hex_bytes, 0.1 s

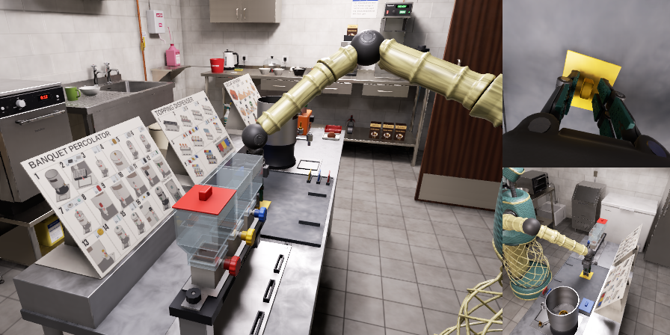R 13 567 1092, 0 100 0, 29 0 96, 34. Base. Camera 614, 0 38 93, 100 0 0

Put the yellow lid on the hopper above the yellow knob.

7FC7FC816800800800B13800800800
